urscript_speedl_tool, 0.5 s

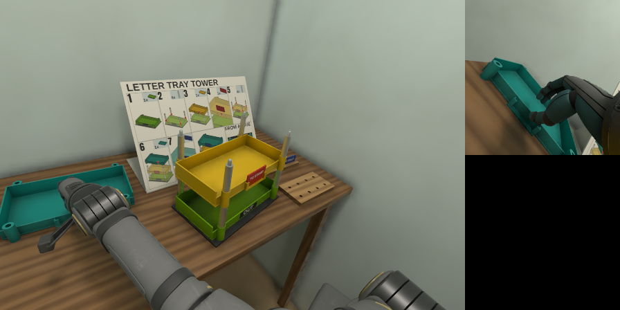R -305 400 388, -33 88 34, -62 -47 63, 26, tips 13 20 105, 20 58 105, 6 58 105. Camera 450, 6 51 86, 99 -12 0

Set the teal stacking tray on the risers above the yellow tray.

speedl(in_tool([0.003, -0.015, 0.029, 0.00, 0.00, 0.00]), a=5)
rq_move(173)
set_thumb([0.000, 0.000, 0.000])
set_index([0.000, 0.000, 0.000])
set_middle([0.000, 0.000, 0.000])
